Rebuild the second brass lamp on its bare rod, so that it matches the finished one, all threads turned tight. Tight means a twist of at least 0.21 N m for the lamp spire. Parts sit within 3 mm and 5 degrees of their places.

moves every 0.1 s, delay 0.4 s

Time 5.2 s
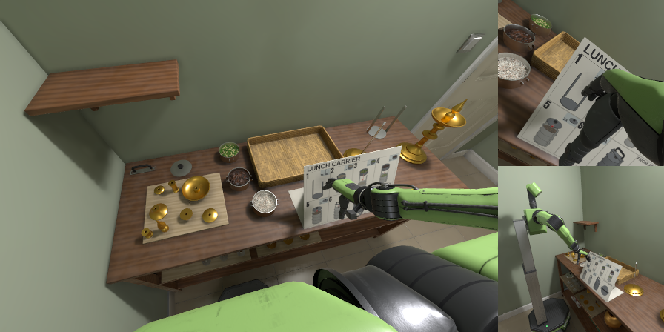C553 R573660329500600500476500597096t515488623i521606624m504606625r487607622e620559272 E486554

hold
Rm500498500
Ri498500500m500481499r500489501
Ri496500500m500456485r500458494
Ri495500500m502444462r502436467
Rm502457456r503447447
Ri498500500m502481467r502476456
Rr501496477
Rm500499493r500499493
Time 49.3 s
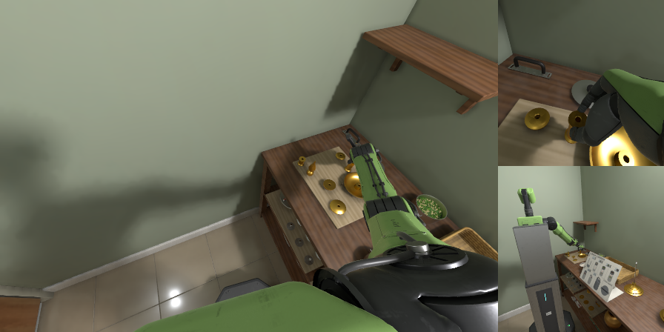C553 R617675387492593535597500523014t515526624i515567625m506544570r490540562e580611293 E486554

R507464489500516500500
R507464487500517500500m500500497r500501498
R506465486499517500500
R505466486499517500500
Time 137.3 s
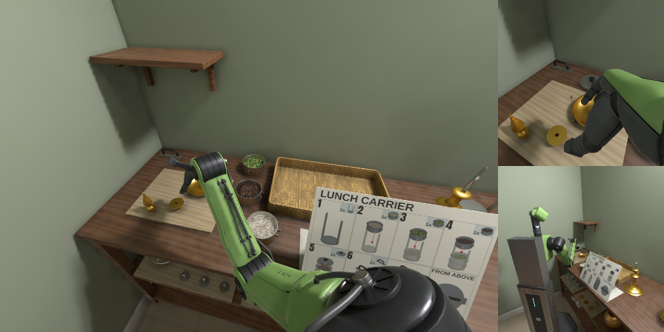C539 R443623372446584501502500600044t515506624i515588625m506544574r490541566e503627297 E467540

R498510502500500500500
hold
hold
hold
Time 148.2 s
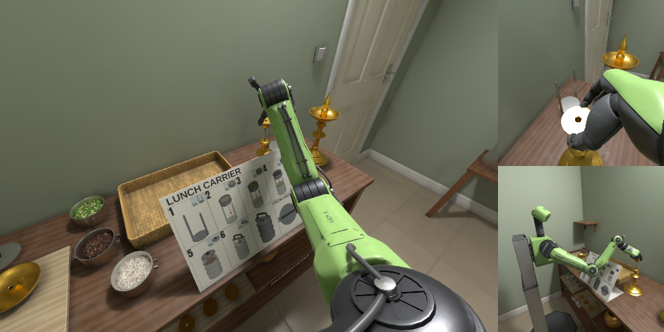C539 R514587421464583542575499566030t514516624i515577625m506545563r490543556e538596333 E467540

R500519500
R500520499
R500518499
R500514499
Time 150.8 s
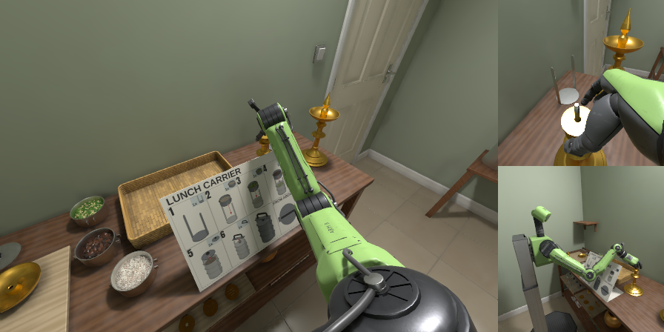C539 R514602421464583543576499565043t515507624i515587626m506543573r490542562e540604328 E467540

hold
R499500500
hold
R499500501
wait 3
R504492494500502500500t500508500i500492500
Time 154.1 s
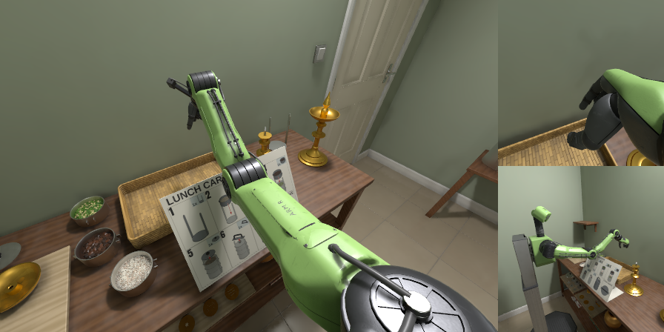C539 R445586415457590505511499599027t515518624i515576625m506544574r490540566e495580332 E467540

R498500499 B500500553
B500500562
R499500499500500500500 B500500568
B500500573
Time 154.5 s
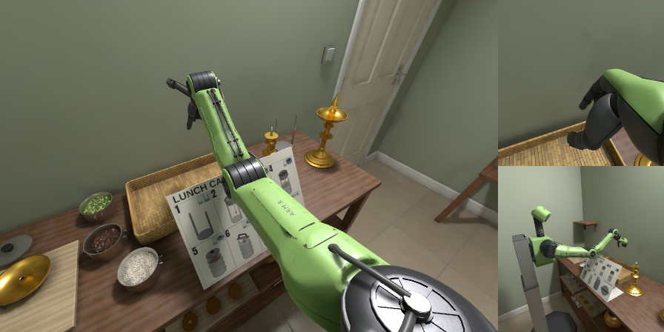C539 R445586416457590505511500599027t515518624i515576625m506544574r490540566e495579332 E467540

B500500576
B500500577
B500500576
B500500572
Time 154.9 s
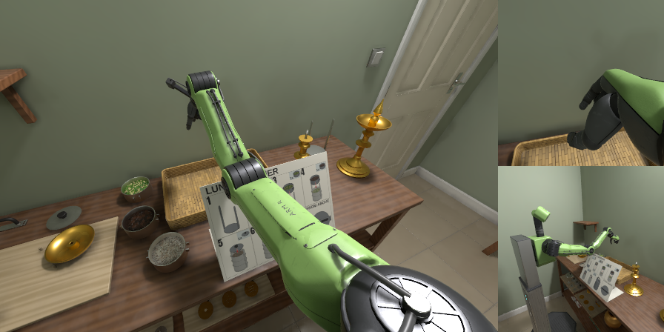C539 R444586415456590505511500599027t515518624i515576625m506544574r490540566e492579332 E467540

B500500566
B500500558
B500500549
R501500500 B500500537
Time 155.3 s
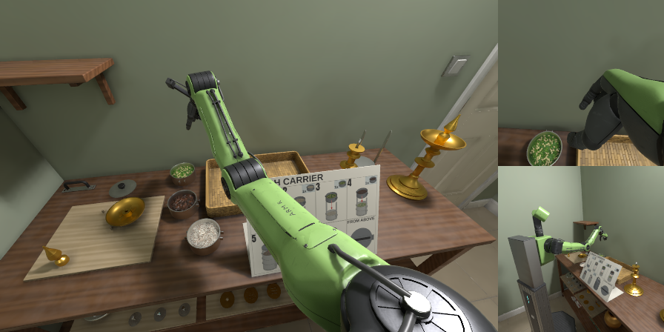C539 R445586415456590505511500599027t515518624i515576625m506544574r490540566e492579332 E467540

B500500525
B500500513
R502499500
hold
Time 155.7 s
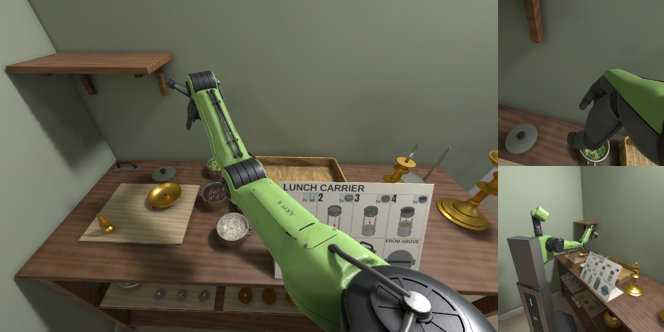C539 R445586415457590505511500599027t515518624i515576625m506544574r490540566e494580332 E467540

hold
R499500500
hold
hold
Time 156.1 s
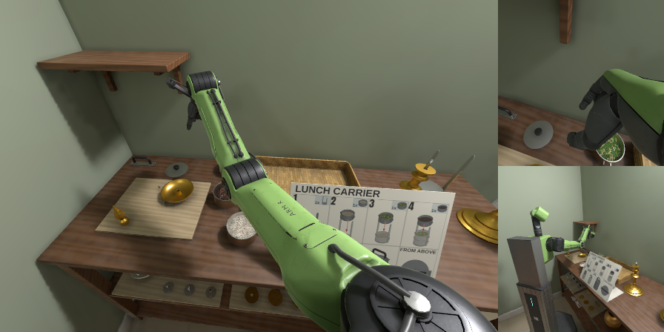C539 R445585415457590505511499599027t515518624i515576625m506544574r490540566e496580332 E467540

R500501499
R498509497
R495518494500499500500
R492530491500498499500
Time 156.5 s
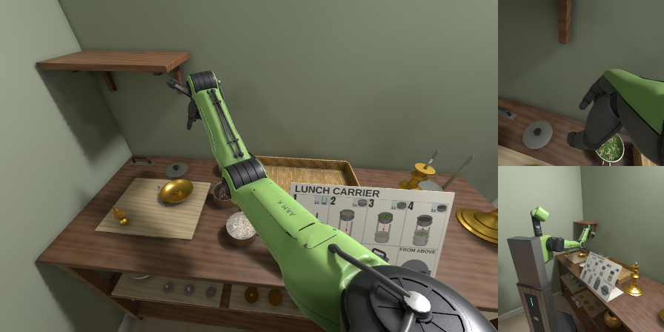C539 R445586415457590505511499599027t515518624i515576625m506544574r490540566e496580332 E467540

R491538488500497499500
R490543486500497500500
R490544484500497500500
R490546482500496500500
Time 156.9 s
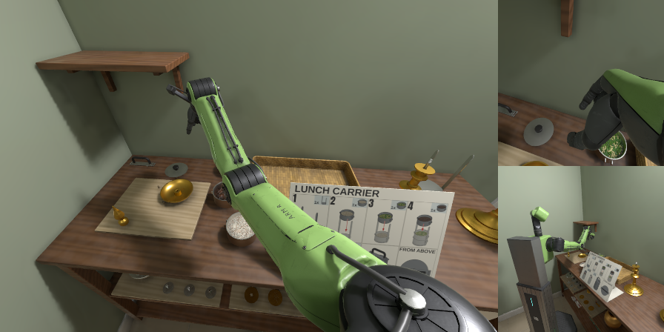C539 R443593413457590504509500600027t515518624i515576625m506544574r490540566e495585330 E467540

R491546482500496500500
R492545482500497500500
R492544481500496500500
R493542481500496500500
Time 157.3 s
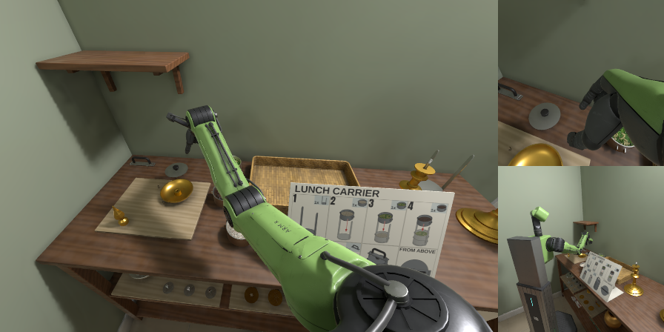C539 R439612406457590502504500600027t515518624i515576625m506544574r490540566e496599323 E467540

R494538482500497501500
R495529486500498501500
R497519490500498500500
R498509495
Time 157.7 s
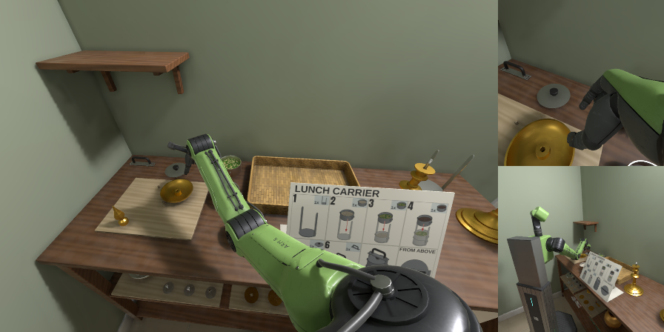C539 R436631398457590500498499600027t515518624i515576625m506544574r490540566e497611315 E467540

hold
R500500500
hold
R499501500
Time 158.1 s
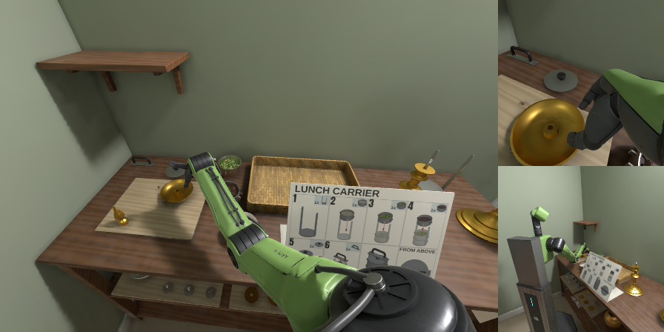C539 R435640394457590499496499600027t515518624i515576625m506544574r490540566e498615310 E467540

R494506500500499500500
R488511499500497500500
R483517498500496500500
R480519498500496500500
R482517498500497500500
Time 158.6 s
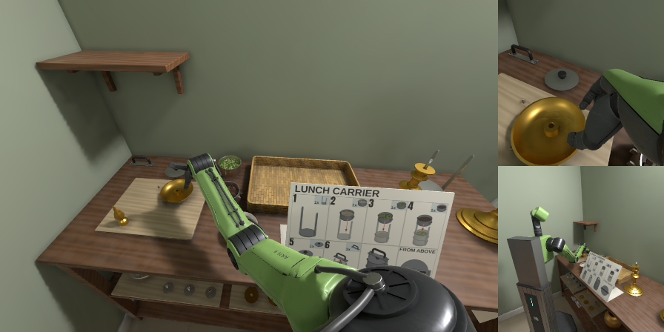C539 R434641394456590498495499600027t515518624i515576625m506544574r490540566e497615310 E467540

R486515498500497500500
R489512498
R492508499
R496505499500499500500
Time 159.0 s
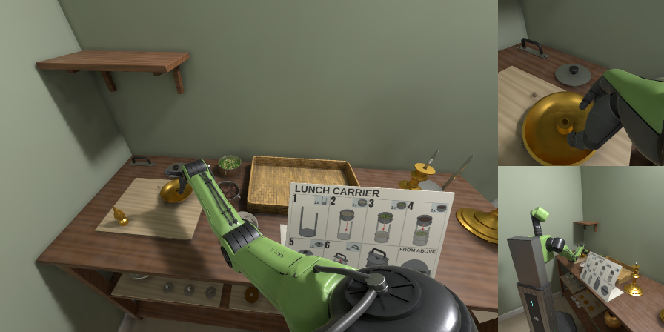C539 R426649393457590496490500599027t515518624i515576625m506544574r490540566e493612311 E467540

hold
hold
hold
hold
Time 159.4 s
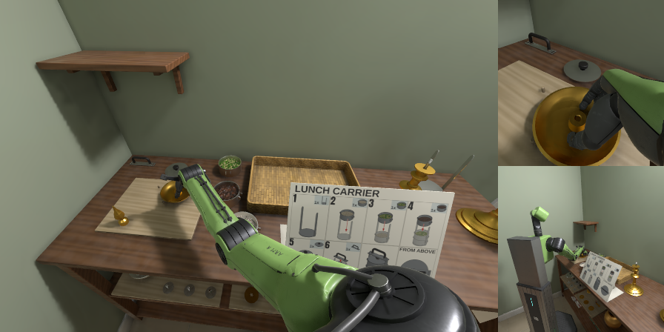C539 R423653392457590495487500599027t515518624i515576625m506544574r490540566e491610311 E467540

hold
R501500501
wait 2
R500500500
hold
Rt500504500i500497500
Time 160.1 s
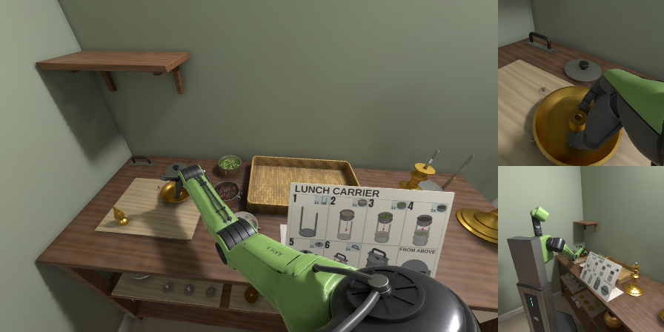C539 R423653392457590495487500599027t515518624i515576625m506544574r490540566e491610311 E467540

Ri500496500
Rt500504500
Rt500504500i500497500
Ri500497500
Ri499497500
Rt499503500i499497500
Ri500497500
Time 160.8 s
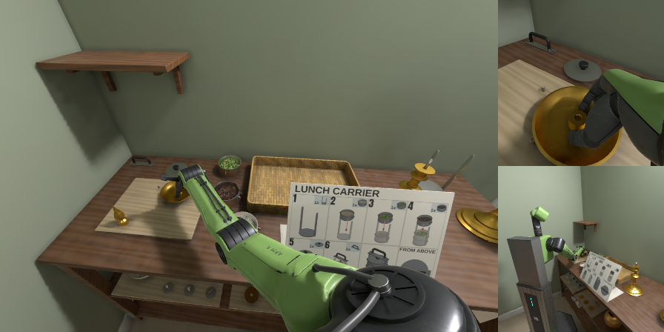C539 R423653392457590495487500599021t515522624i516572625m506544574r490540566e491610311 E467540

Rt500503500i500496500
Rt500503500i500496500
Rt500503500i500496500
Rt501500500i500499500
Rt501508498i501492498m500500498r500500498
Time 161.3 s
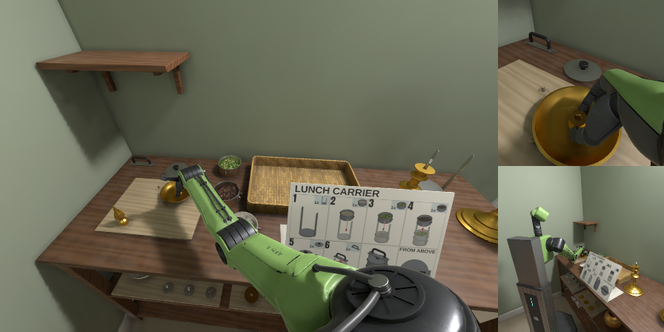C539 R423653392457590495487500599015t515526624i515568625m506543574r490540566e491610311 E467540

Rt502517495i503484495m500500497r500500497
R500499500t502522493i503479492m500500497
R500492500i503480493m500500497r500500497
R500484500i503479493m500500497r500500497
R501474502501500501500t503521493m500500497
R503466504501501501500i503480493m500500497r500500497
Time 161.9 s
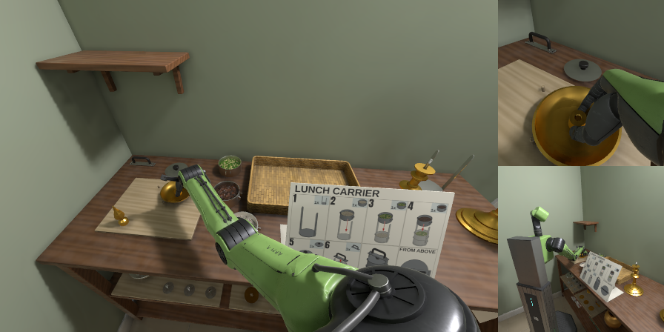C539 R423653392457590495487500599011t515528624i516565625m506544572r490540564e491610311 E467540

R509457509500503500500m500500497
R514452515500505500500m500500497r500501497
R518451519500506500500
R520453519500506500500m500500497r500501498
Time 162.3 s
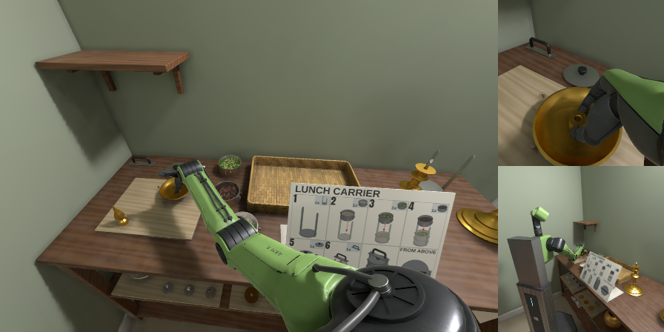C539 R424645393457590495488499599011t514528624i515565625m507544568r490540561e492610311 E467540

R521453519501506500500
R523453518500507500500m500501498r500501498
R524454518500507500500
R524453518500507500500
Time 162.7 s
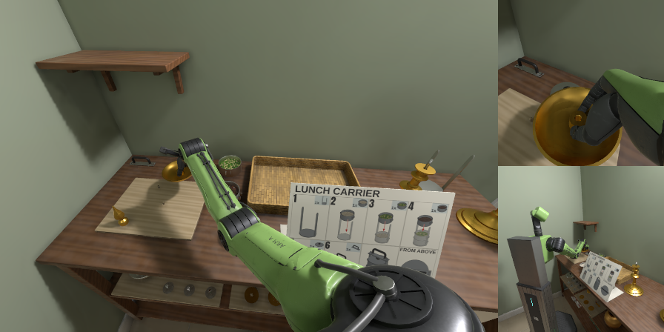C539 R431625401457590499496500600011t514528624i515565625m507544565r490541558e493604318 E467540

R524453516500506500500
R525454515500506500500
R525456513500506500500
R524458512500505500500
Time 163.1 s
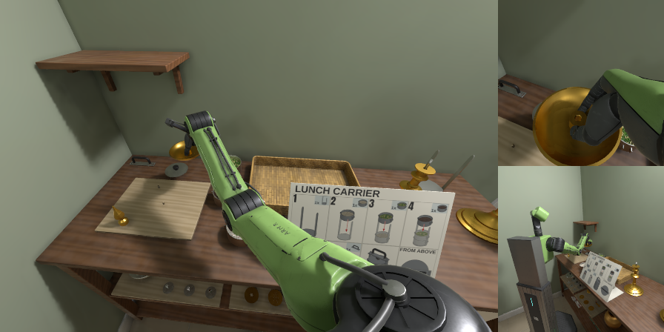C539 R441606409457590503506500600011t514528624i515565625m507545563r490542556e496595325 E467540

R519468508500504500500
R513477505
R507488502501501500500
hold
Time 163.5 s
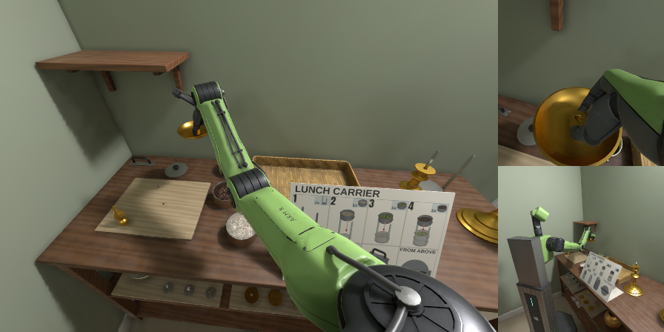C539 R451588416457590507515500599011t514528624i515565625m507545563r490542556e499583332 E467540

R500499499500500500500
hold
hold
hold
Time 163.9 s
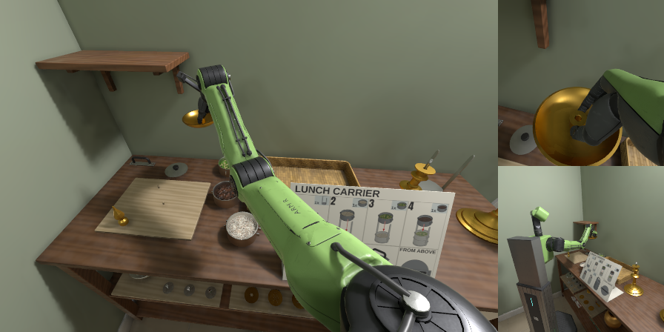C539 R454583417457590508518499598011t514528624i515565625m507545563r490542556e500580334 E467540

hold
R500497497
hold
hold
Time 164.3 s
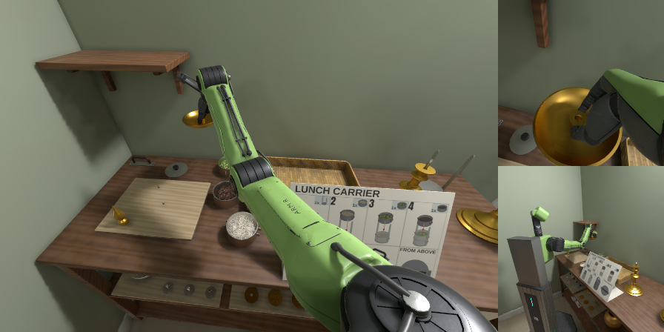C539 R454583417457590508518499598011t514528624i515565625m507545563r490542556e500580334 E467540

hold
B500500498
B500500490
B500500477
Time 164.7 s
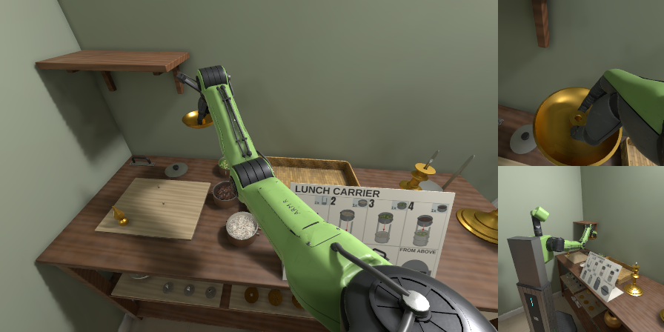C539 R454583417457590508517499598011t514528624i515565625m507545563r490542556e500580333 E467540

R503496499 B500500465
B500500455
B500500445
B500500437
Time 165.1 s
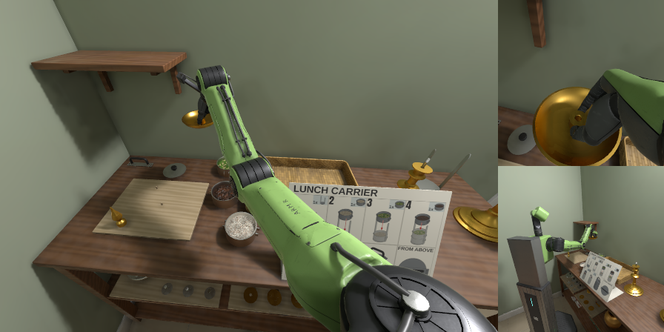C539 R454583417457590508517499598011t515528624i515565625m507545563r490542556e500580333 E467540

R501497498 B500500431
B500500426
R502497499 B500500423
B500500422
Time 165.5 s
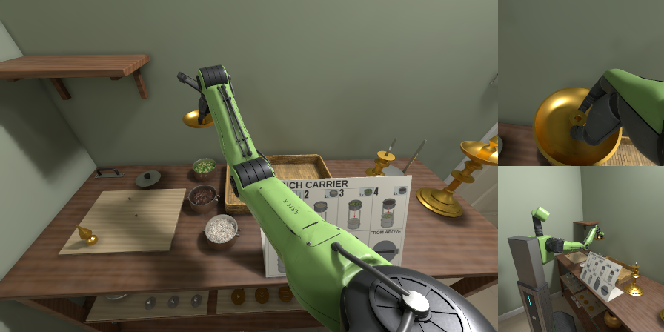C539 R455582417458590508518499598011t514528624i515565625m507545563r490542556e500580333 E467540

B500500422
B500500424
B500500429
B500500435
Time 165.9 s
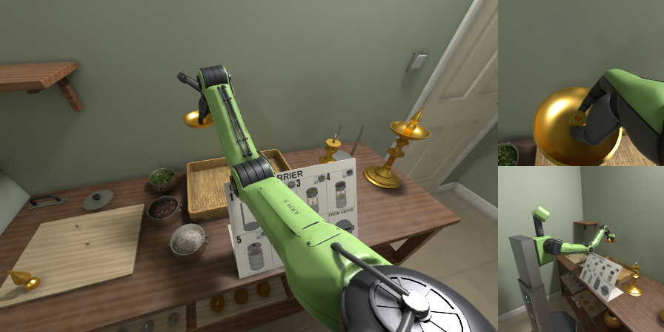C540 R455582417458590508518499598011t514528624i515565625m507545563r490542556e500580333 E467540

B500500443
B500500451
R499497498 B500500462
B500500473
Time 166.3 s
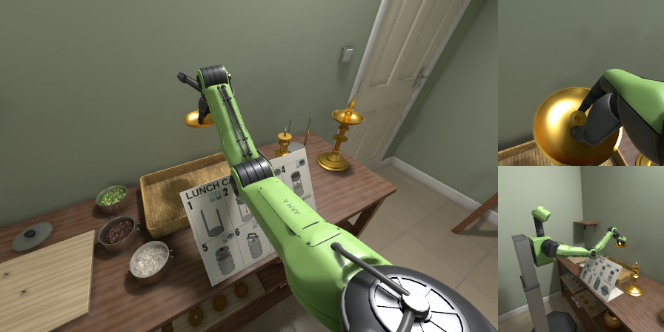C539 R455582417458590508518499598011t514528624i515565625m507545563r490542556e500580333 E467540

B500500484
R498498498
hold
hold
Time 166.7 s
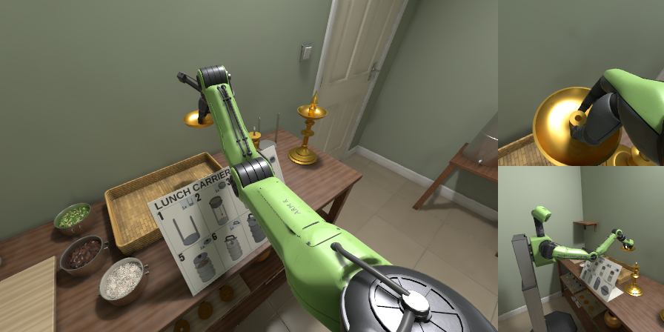C539 R454582417457590508518499598011t514528624i515565625m507545563r490542556e499580333 E467540

hold
hold
R512497498500503500500
R524496498500506500500
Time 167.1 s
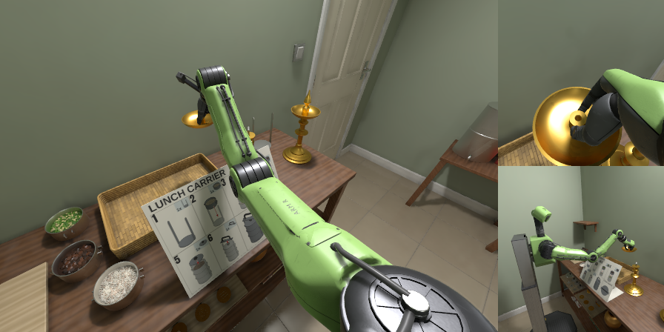C539 R454582417457590508517499598011t514528624i515565625m507545563r490542556e500580333 E467540

R539496499500509500500
R550495500500512500500
R555496501500513500500
R555497502500514499500
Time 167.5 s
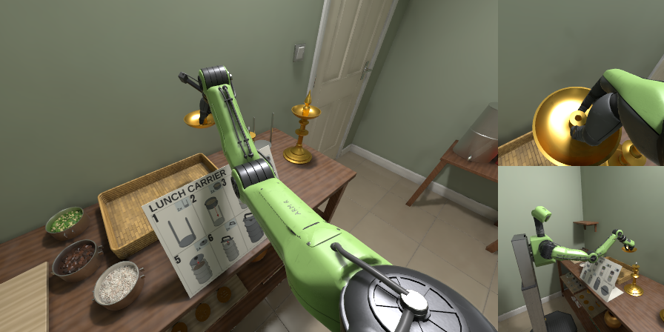C539 R459582417458590510522500598011t514528624i515565625m507545563r490542556e502582334 E467540

R553501504500514499500
R549505505500514500500
R537508505500511500500
R524508503500507499500
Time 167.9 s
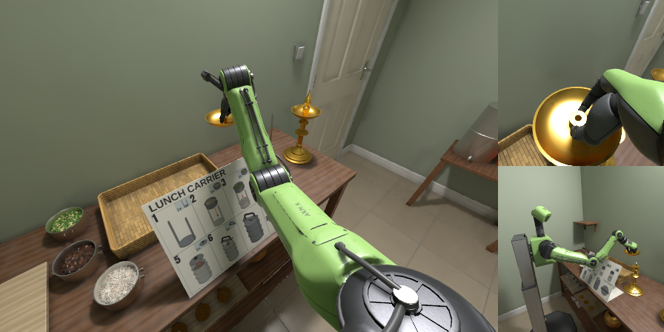C539 R481582418461590518540499592011t515528624i515565625m507545563r490542556e514587335 E467540

R512505501500503499500
hold
hold
hold
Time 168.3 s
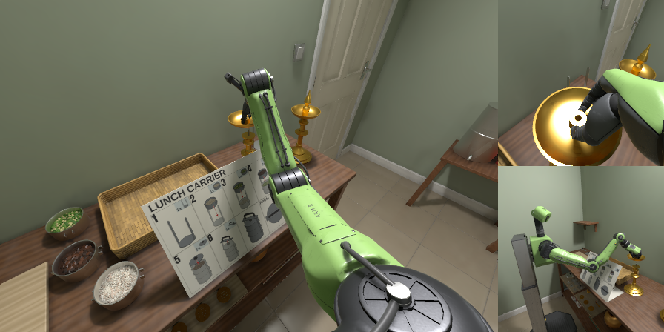C539 R497586421464590524554499584011t514528624i515565625m507545563r490542556e524590336 E467540

Rt504521494r500501500
hold
hold
hold
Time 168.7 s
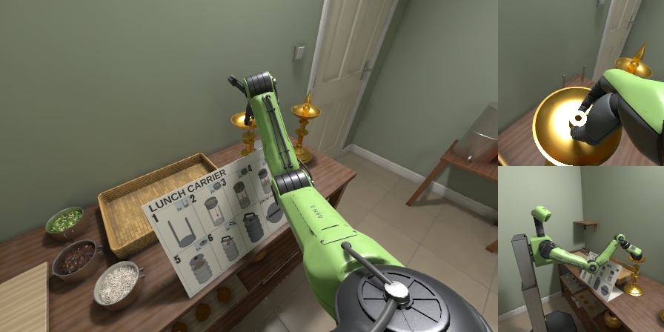C539 R498586421465590524554499584011t514528624i515565625m507545563r490542556e525591336 E467540

hold
R501498499501501501500
R500499499501502502500
R500500498501502502500
